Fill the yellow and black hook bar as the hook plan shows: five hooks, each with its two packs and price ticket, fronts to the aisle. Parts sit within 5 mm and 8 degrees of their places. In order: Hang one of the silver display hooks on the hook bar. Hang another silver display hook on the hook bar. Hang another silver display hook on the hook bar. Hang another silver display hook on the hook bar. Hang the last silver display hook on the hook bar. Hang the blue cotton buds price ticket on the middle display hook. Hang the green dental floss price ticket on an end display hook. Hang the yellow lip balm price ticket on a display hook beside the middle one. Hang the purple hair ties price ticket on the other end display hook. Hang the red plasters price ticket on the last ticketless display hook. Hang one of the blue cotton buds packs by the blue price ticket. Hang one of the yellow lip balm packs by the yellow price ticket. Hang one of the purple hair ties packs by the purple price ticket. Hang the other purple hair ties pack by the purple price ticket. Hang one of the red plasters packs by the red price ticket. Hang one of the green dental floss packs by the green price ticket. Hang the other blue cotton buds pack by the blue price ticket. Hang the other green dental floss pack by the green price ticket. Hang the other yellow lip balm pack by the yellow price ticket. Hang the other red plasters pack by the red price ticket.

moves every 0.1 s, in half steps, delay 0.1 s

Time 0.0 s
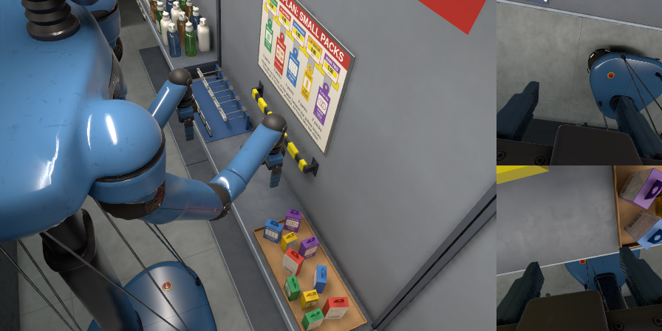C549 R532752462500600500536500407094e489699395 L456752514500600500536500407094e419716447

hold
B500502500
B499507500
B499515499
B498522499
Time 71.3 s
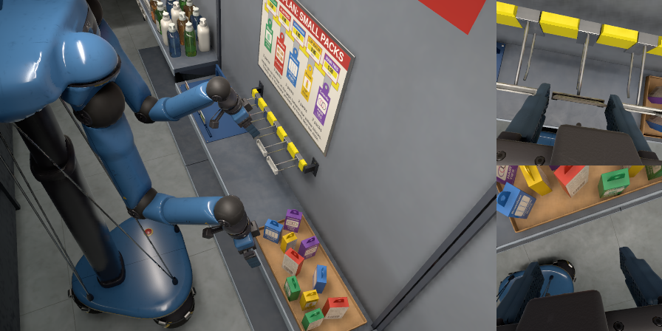C549 R517750390528596507525500403094e436731416 L518730498548585520539500408069e426723509

L489486494
L476476495
L460464497
L447474513
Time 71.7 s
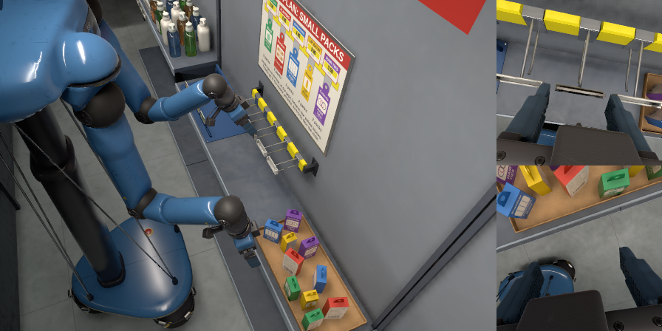C549 R517751390528596507525500403094e436731416 L514726497548585520539500408069e425723508

L441498541
L442524564
L448546575
L456558578
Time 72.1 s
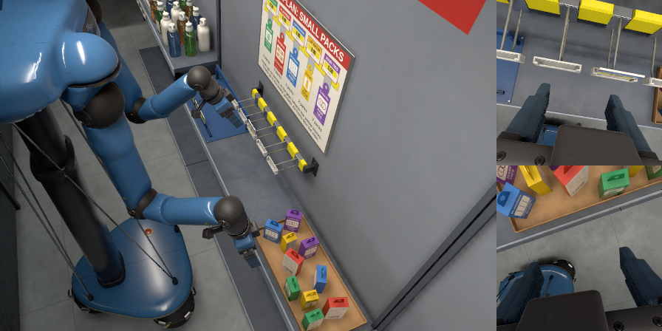C549 R517750390528596507525500403094e436731416 L501727507548585520539499408069e416727513

L459560579501500502500
L458558577
L457560576
L458560577
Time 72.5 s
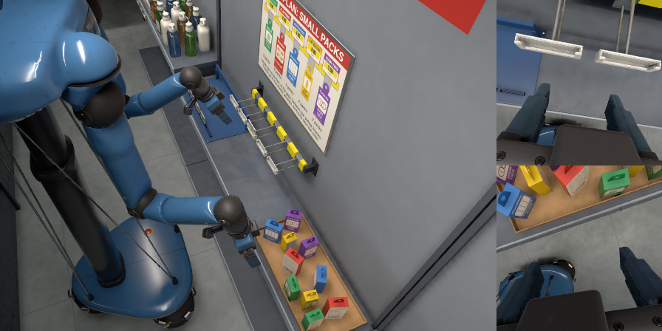C549 R517750390528596507525500403094e436731416 L492741525548586520538500408069e398731521

L458560577
L458560577
L458560577499500503500
L458558577
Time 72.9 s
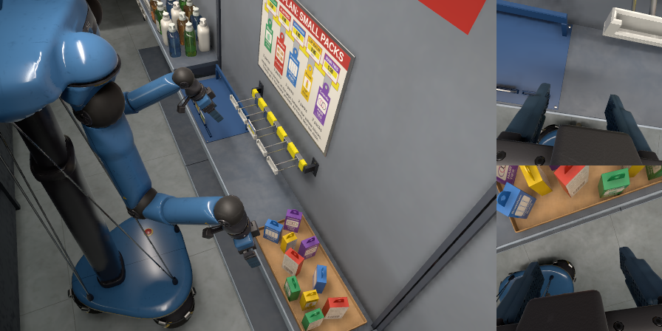C549 R517750390528596507525500403094e436731416 L483755542547586519538500408069e382732521

L458558577
L458560577
L459560579
L458560577
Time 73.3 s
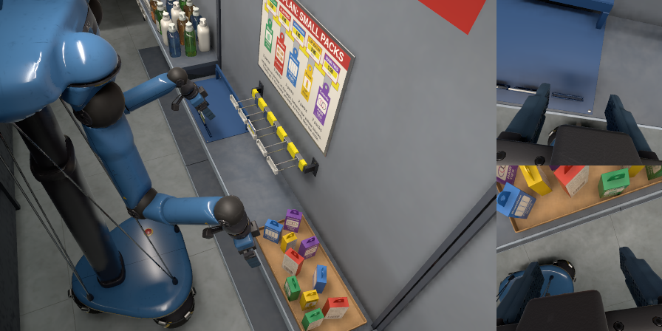C549 R517750390528596507525500403094e436731416 L474768560547586519538499408069e375731517

L458558577
L464550566501498502500
L476536547
L487520527
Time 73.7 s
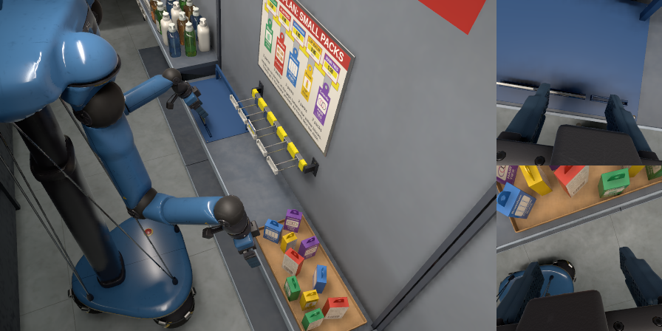C549 R517750390528596507525500403094e436731416 L466780575546587519539499408069e377731513

L494508511
L499500503
hold
hold
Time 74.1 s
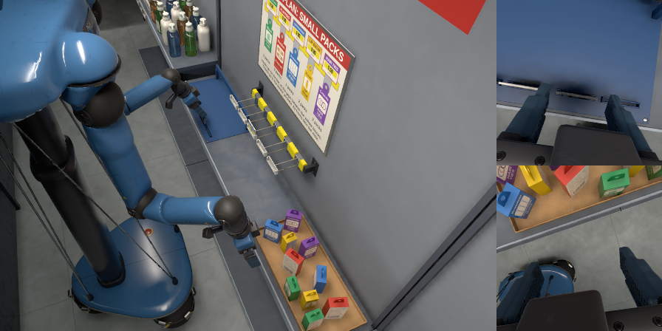C549 R517750390528596507525500403094e436731416 L464782578546587519539500408069e378731513

L501514502
L503528501
L503538501
L503542503
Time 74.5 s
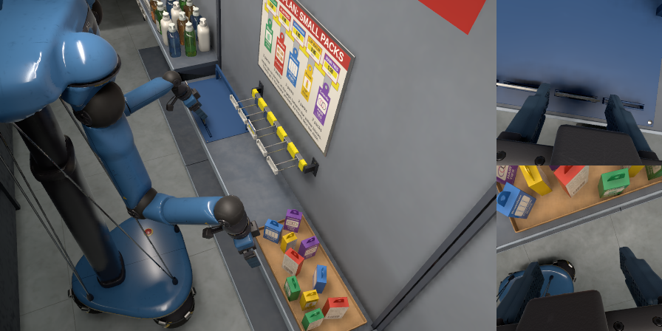C549 R517750390528596507525500403094e436731416 L465786578546587519539500408069e378731513

L503534501
L502522499
L500510500
hold
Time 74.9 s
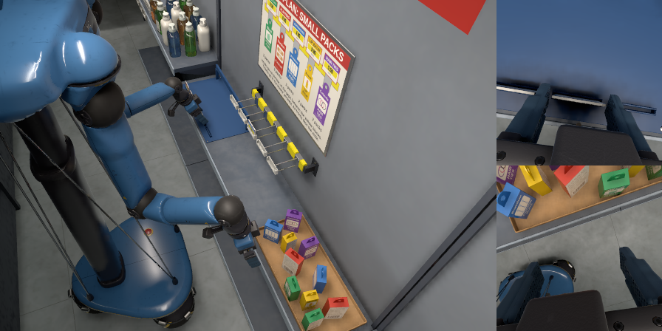C549 R517750390528596507525500403094e436731416 L465793578546587519539500408069e379731514

hold
L500500500502500499481
hold
hold
hold
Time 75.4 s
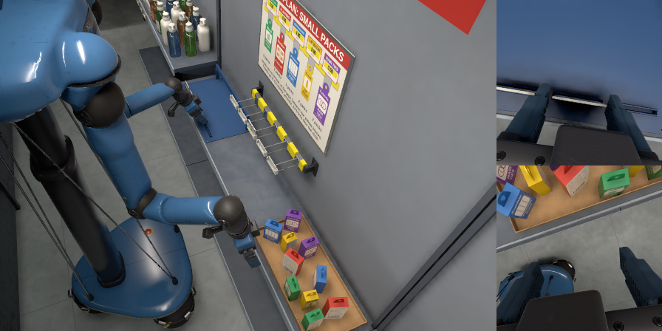C549 R517750390528596507525500403094e436731416 L465793578546586520539500408069e379731514

hold
hold
L500498500
L500490500
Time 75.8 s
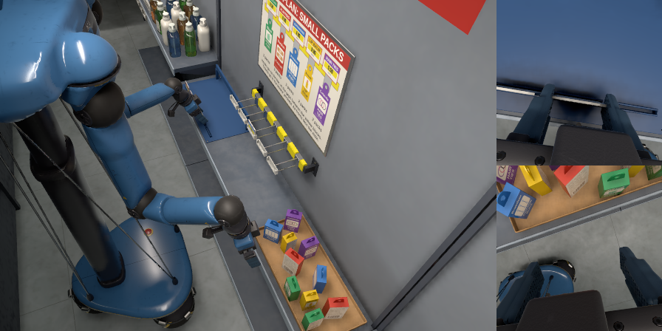C549 R517750390528596507525500403094e436731416 L465793578546586520539500408059e379731514

L502480499
L504464494
L508448488498500501500
L516432476497500499500
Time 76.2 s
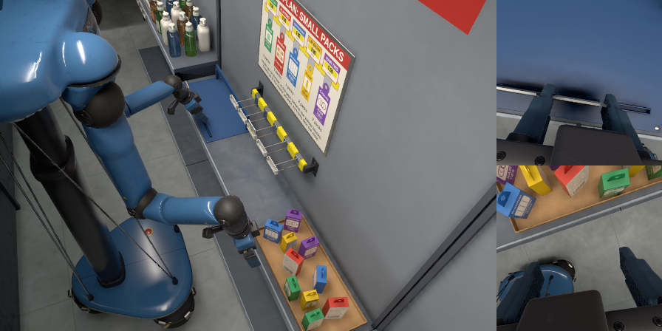C549 R517750390528596507525500403094e436731416 L466788578546586520539500408059e378731514

L524422462497500497500
L528418456497500497500
L531418455497502497500
L531416453495502498500
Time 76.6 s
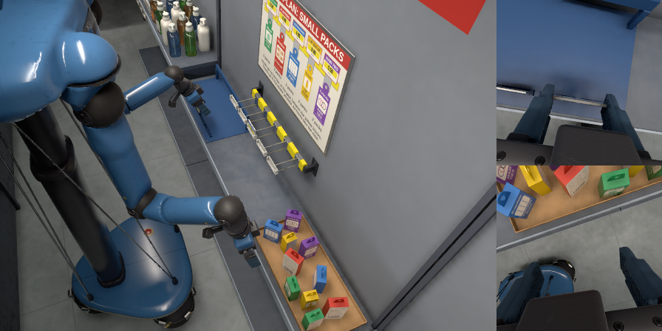C549 R517750390528596507525500403094e436731416 L470771570547586519539498408059e377731515

L531416453495500498500
L533416454497500497500
L533416454497500497500
L532414452495502498500
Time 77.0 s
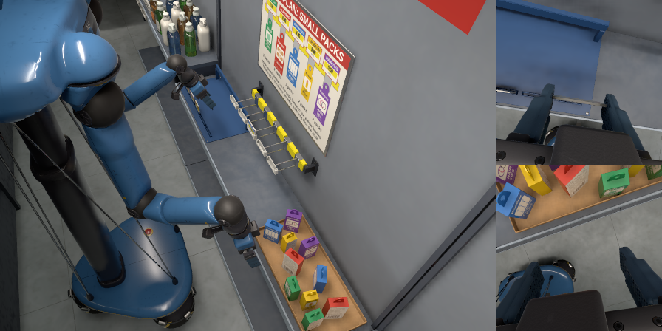C549 R517750390528596507525500403094e436731416 L477753560549586516539495408059e381732519

L531414453495502498500
L531416455497500497500
L533420454497500497500
L538432455
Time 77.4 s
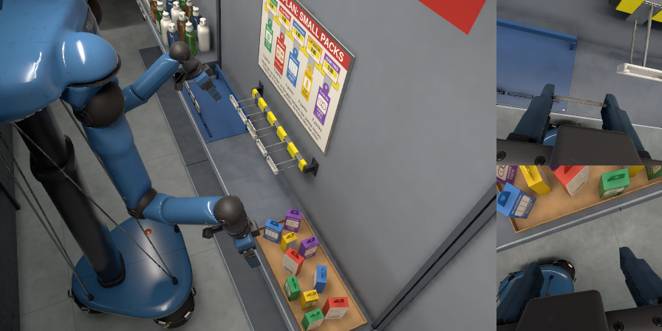C549 R517750390528596507525500403094e436731416 L484734549551585514539492408059e392732523

L544448459497500499500
L551470462
L553488466
L541498475
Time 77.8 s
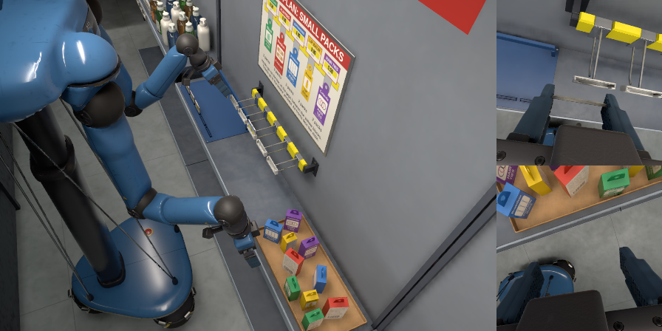C549 R517750390528596507525500403094e436731416 L493722540551585513539490408059e408730525

L526498485
L512498493
hold
hold
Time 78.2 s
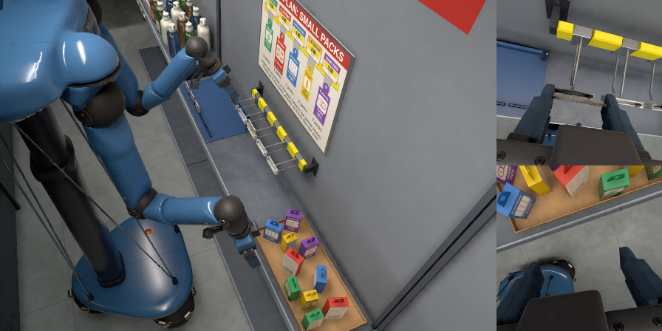C549 R517751390528596507525500403094e436731416 L500722536551585513539490408059e413728524

hold
hold
L503504503
L506510504497502499500
L503516503
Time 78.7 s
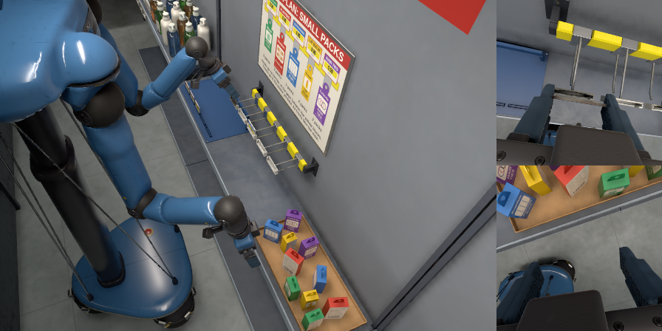C549 R517750390528596507525500403094e436731416 L500722536552585513539490408059e413728524

L502516504500500500500
L503512503
L506508504
L503504507
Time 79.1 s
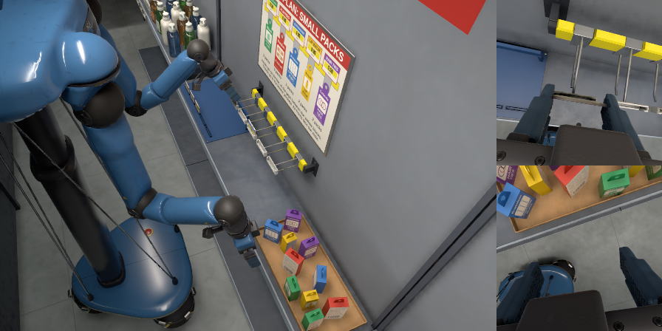C549 R517750390528596507525500403094e436731416 L501726537552585511538489408059e411729524

L497502508
L498508505504500500500
L500514500510500503500
L500516496513500506500
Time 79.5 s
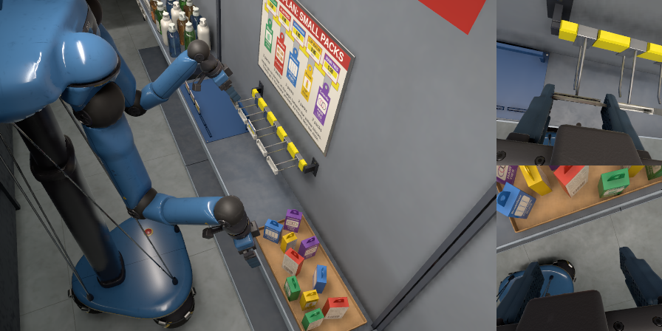C549 R517750390528596507525500403094e436731416 L501727538551585512538490408059e410729524

L500516496513500506500
L500510496508500503500
L499504498
hold
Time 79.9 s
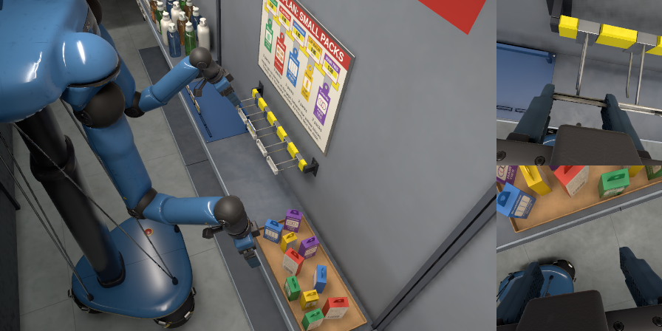C549 R517751390528596507525500403094e436731416 L501730537549585520538499408059e409729523

hold
L500498500500500500510
hold
hold
hold
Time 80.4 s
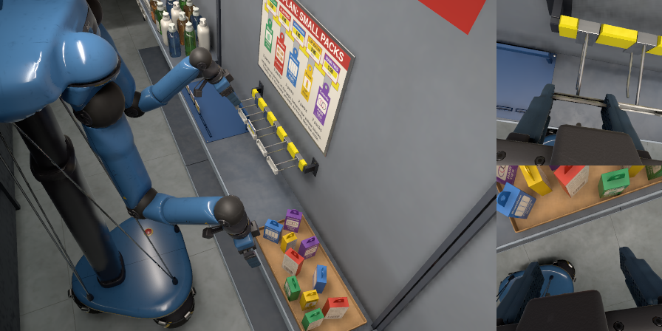C549 R517750390528596507525500403094e436731416 L501730537549585520539499408059e409729523

hold
hold
L497498499
L492492497
L483482494
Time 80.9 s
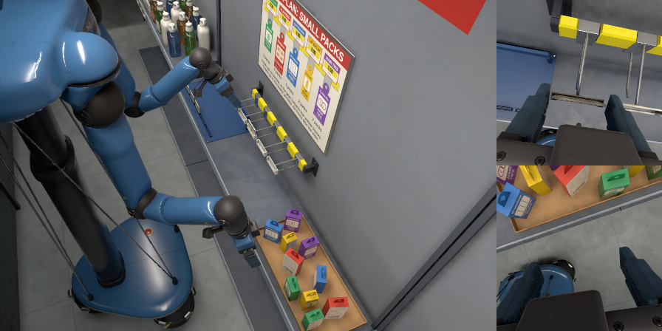C549 R517750390528596507525500403094e436731416 L501730537549585520538499408069e409729523

L470470495
L457466500
L448484521
L444510544
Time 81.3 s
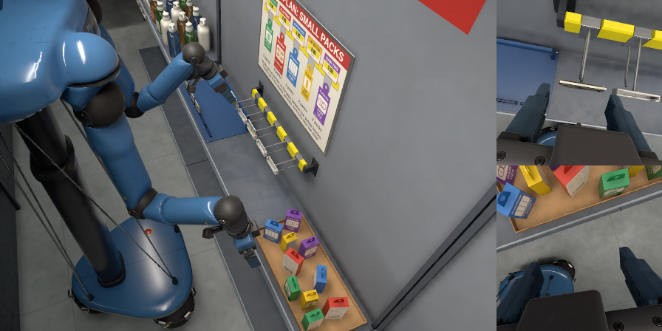C549 R517751390528596507525500403094e436731416 L495724536549585520538499408069e408730523

L448536558
L455556564
L460566566501500502500
L462568565
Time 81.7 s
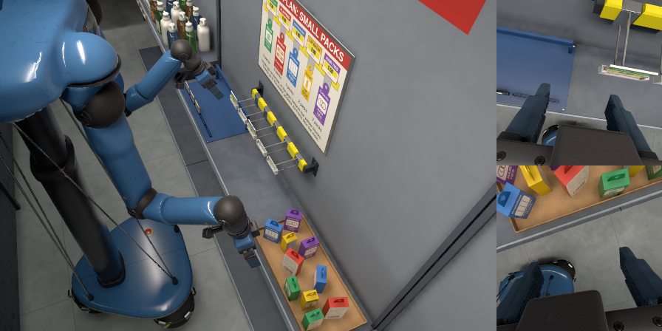C549 R517750390528596507525500403094e436731416 L484731548549585519538499408069e394732523

L464570564
L464570564501498502500
L464568564
L462568565
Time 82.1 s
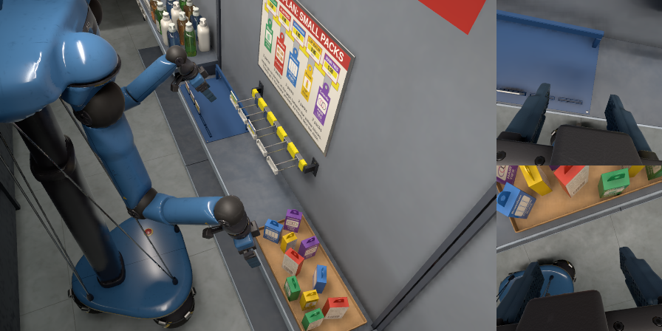C549 R517750390528596507525500403094e436731416 L475747563548586519538500408069e383732520

L462570565500500500500
L462570565
L464568564501500502500
L464568564
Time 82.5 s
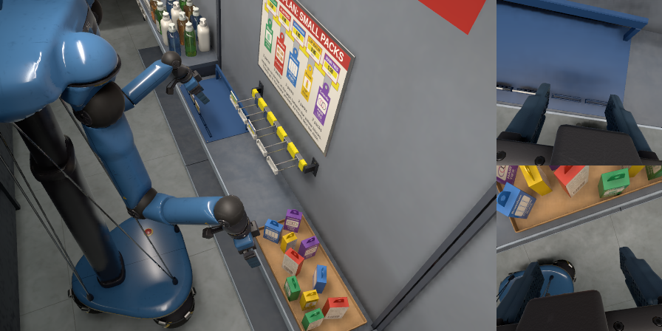C549 R517750390528596507525500403094e436731416 L467762578548586519538499408069e381731516

L464568564
L466564561
L474548547
L482530531501498502500
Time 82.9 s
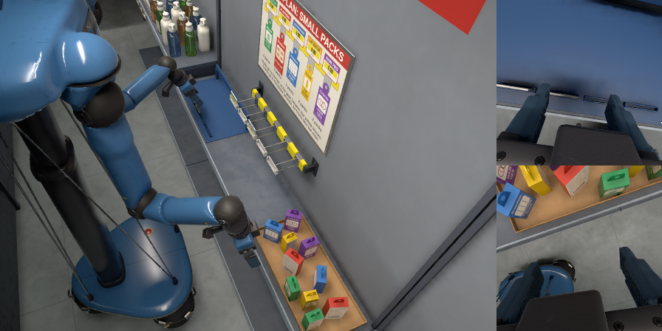C549 R517750390528596507525500403094e436731416 L459778591547586519538499408069e384732517

L493514514
L497504503501500502500
hold
hold
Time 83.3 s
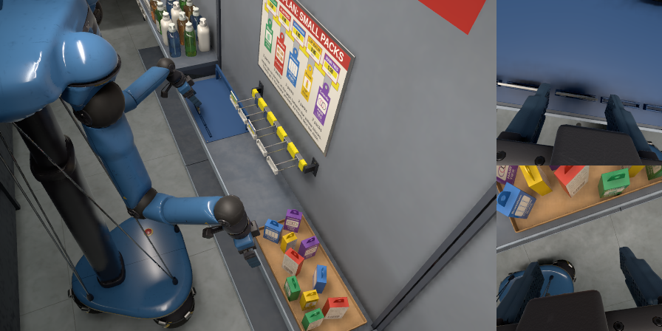C549 R517750390528596507525500403094e436731416 L457782596546587519539500408069e385732518

L502512499
L503528501
L503538503
L503542503
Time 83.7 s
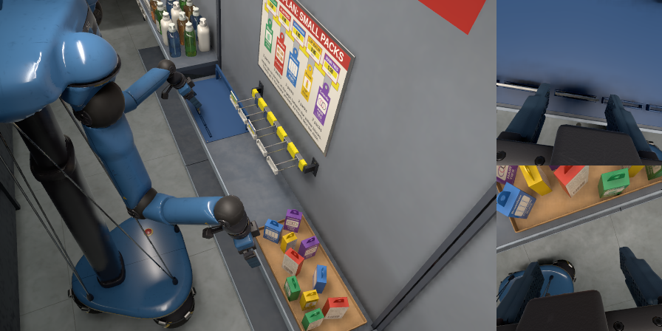C549 R517750390528596507525500403094e436731416 L457785596546587519539500408069e385732518

L503534501
L502520499
L500508500
hold
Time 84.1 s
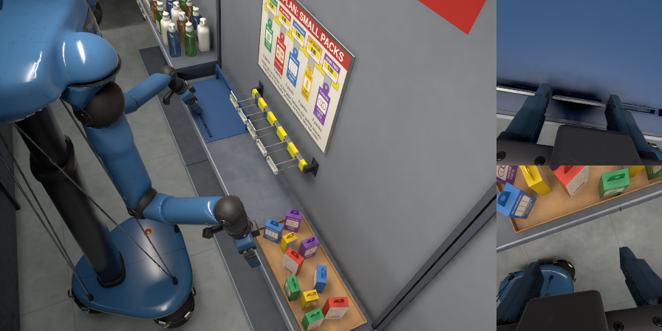C549 R517750390528596507525500403094e436731416 L458792596546587519539500408069e386732519

hold
L500500500500500500481
hold
hold
hold
